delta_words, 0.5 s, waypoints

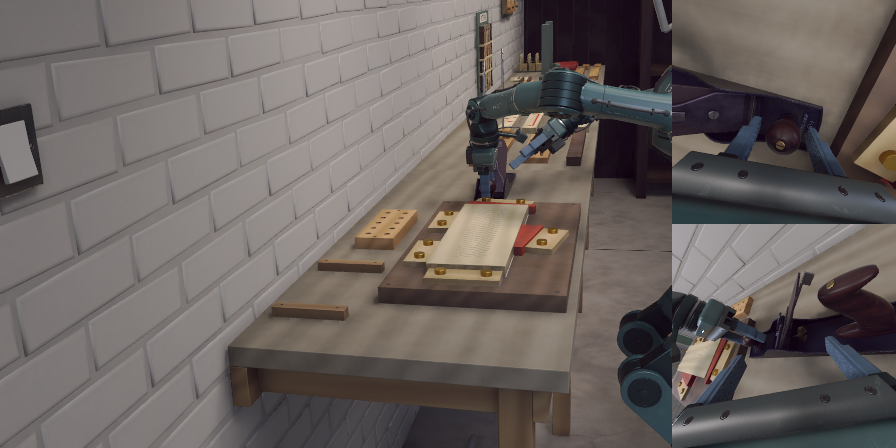R 443 435 2098, -82 50 -29, -5 44 90, 110. L 338 485 1972, 6 98 17, -28 18 -94, 62. Base. Camera 523, -2 27 96, 100 6 0

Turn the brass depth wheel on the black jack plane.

R away 1 tipaway 0 L right 0 close 44 B500500500
